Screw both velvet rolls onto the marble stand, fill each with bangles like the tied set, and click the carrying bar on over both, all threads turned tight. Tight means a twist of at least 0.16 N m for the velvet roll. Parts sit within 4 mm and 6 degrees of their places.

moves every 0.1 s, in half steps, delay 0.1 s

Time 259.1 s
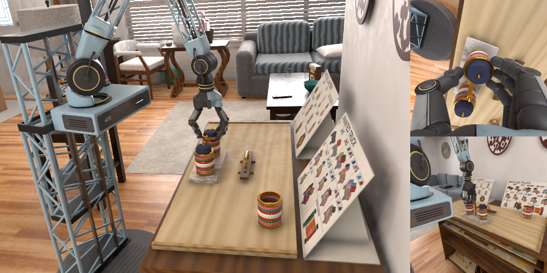C524 R491651596500600500600500508065t500455676i530533677m500543678r470529678e447475607

Rt500504500m500497500r500498500
R500502500t500499500i500501500m500501500r500501500
hold
Rt500499500i500501500m500501500r500501500
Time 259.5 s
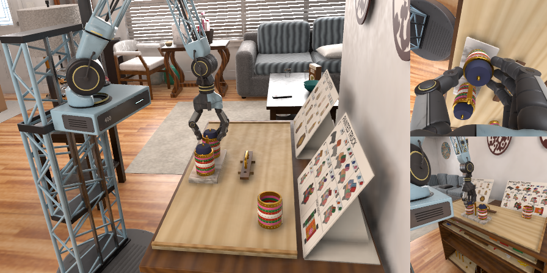C524 R491652596500600500600500508068t500453676i530534677m500544678r470531678e447476607

Rt500499500i500502500m500501500r500501500
Rt500497500i500503500m500503500r500503500
Rt500493500i500509500m500506500r500509500
Rt500490500i500514501m500509500r500515500
Rt500493500i500513501m500506500r500516500
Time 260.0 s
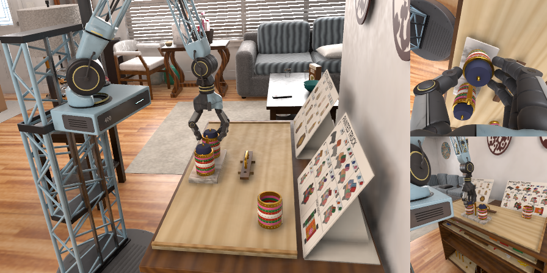C524 R491652596500600500600500508076t500449676i530540677m500548678r470536679e447476607

Rt500497500r500513499
R500498500t500501500m500499500
R498484501t500502500r500503500
R500466500i500498500r500498500
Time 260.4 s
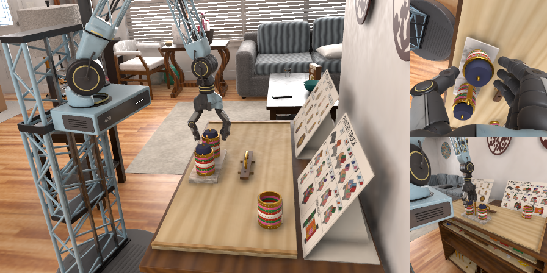C524 R491652596500600500600500508085t500445676i530550678m500552678r470551678e446475607

R502440496t500505500i500494500m500496500r500493500
R516430488500502500500t500508500i500491500m500493500r500490500
R548456467500510500500t500511500i500489500m500490500r500489500
R579496445499516498500t500512500i500489500m500488500r500488500
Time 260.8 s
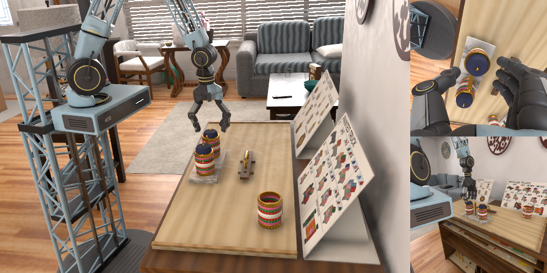C524 R494639594501600500600499507074t500450676i530544678m500548679r470544678e438470607

R598530433499522498500t500512500i500495500m500488500r500495500e578544491
R593546434501522497500t500505500i500495500m500495500r500495500e589554490
R584550442500522496500t500505500m500495500r500497500e583554484
R574548448500520496500i500497499m500498499e572550481
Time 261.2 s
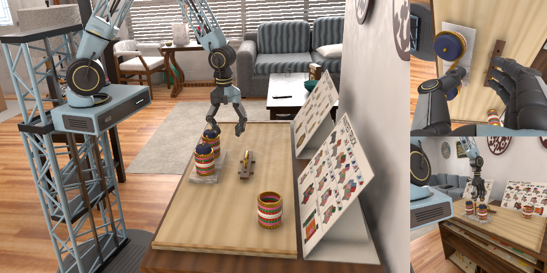C524 R513646581502600500600498492053t500460676i530536678m500537679r470536678e455480604

R557544459500514496500t500510498i500495499m500494499r500495499
R543538470500510496500t500502500i500499500m500498500r500499500
R525530483t500505499i500497500m500497500r500497500
R509520492499502498500t500498500i500501500m500501500r500502500
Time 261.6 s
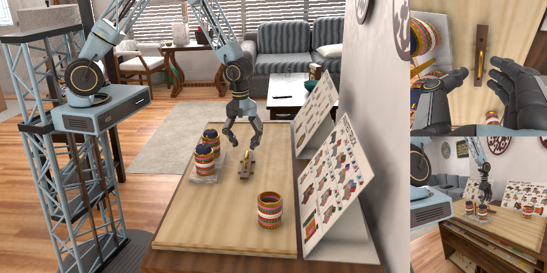C524 R524655573503600500598497482044t500466675i530532678m500533678r470532678e465488601

R502510499t500498500i500501500
Rr500502500
R500500500
hold
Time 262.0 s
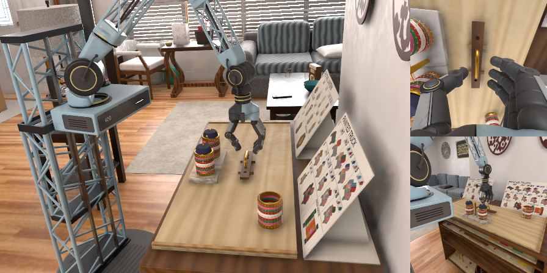C524 R525657572504600499598496482046t500464675i530533678m500533678r470533678e466489601

R500502500
R497516499
R496530498
R496544498
R499550498
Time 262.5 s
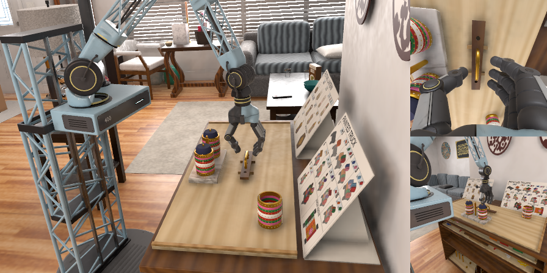C524 R525661572504600499598496481046t500464675i530533678m500533678r470533678e470492599

R499552498
R500546500
R498534501
R498520501t500501500i500499500m500498500r500499500
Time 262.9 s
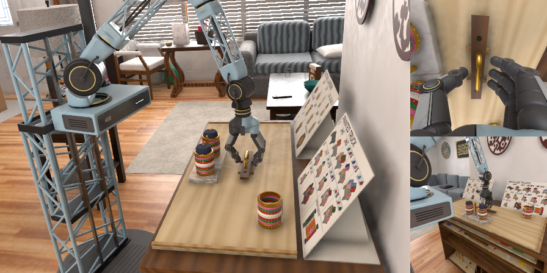C524 R524671572504600499598496482046t500464675i530533678m500533678r470533678e476499596

R499510498t500504500i500495500m500495500r500495500
R499504498t500508500i500492500m500492500r500492500
R500502500t500510500i500489500m500490500r500489500
Rt500511500i500489500m500489500r500489500
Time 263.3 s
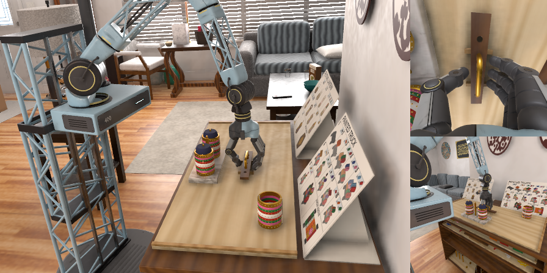C524 R524674572504600499598496482036t500469675i530528678m500528678r470528678e477500595

Rt500504500i500495500m500495500r500495500
Rt500504499i500498499m500498499r500499499
Rt500515494i500493497m500494497r500494497
Rt500525489i500488495m500488495r500488495
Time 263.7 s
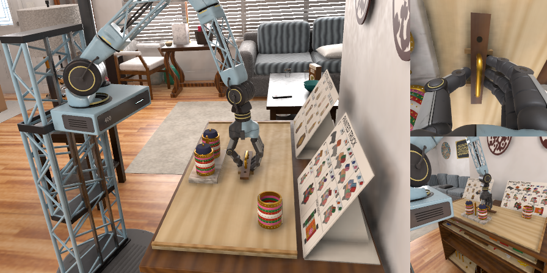C524 R524674572504600499598496482028t500472676i530523678m500523678r470524678e477500595

Rt500527488i500486495m500486495r500486495
Rt500527489i500485495m500485495r500485495
hold
hold
R500482500
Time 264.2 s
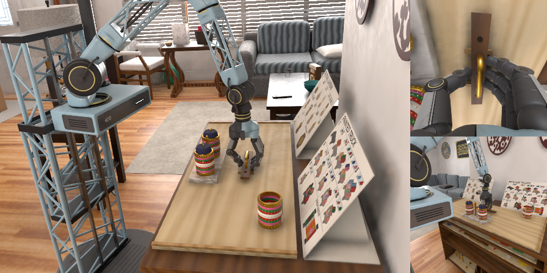C524 R524674572504600499598496482026t500474675i530523678m500523678r470523677e477500595

R498460501
R492434502
R480418502e443444526
R462404506e422430529
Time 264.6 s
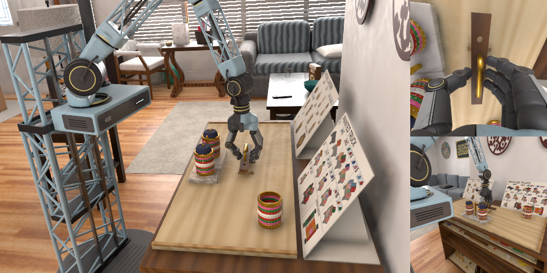C524 R523661572505600499598495482026t500474675i530523678m500523678r470523677e468491598

R435400512
R414408516500502500500
R402422518
R402438518
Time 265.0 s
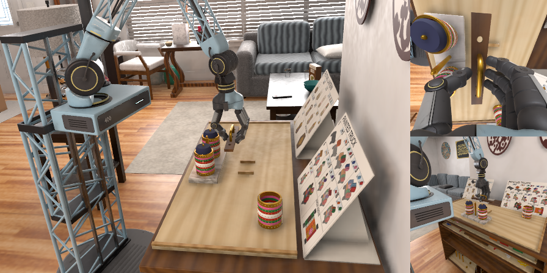C524 R506642576506600499598494481026t500474675i530523678m500523678r470523677e446474601

R408452517
R422478513
R441500509
R466514506
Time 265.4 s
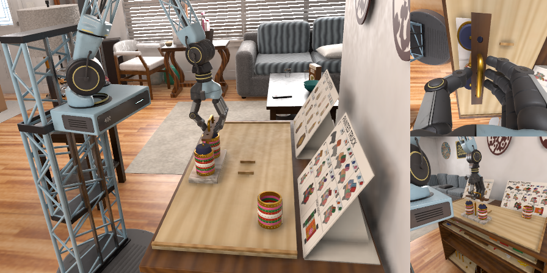C524 R489636579505600499598495481026t500474675i530523678m500523678r470523677e432467601

R486516504
R496512500
R500504500
hold
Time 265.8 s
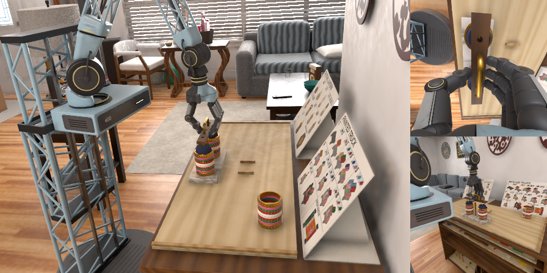C524 R488639579505600499598495481026t500474675i530523678m500523678r470523677e433467601

hold
R500508500500502500500
R499514498
R499518498
R500516500
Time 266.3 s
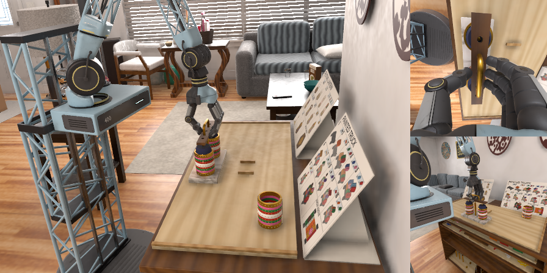C524 R488641579505600499598495480026t500474675i530523678m500523678r470523677e436468600

R500514500
R500512500
hold
R500502500
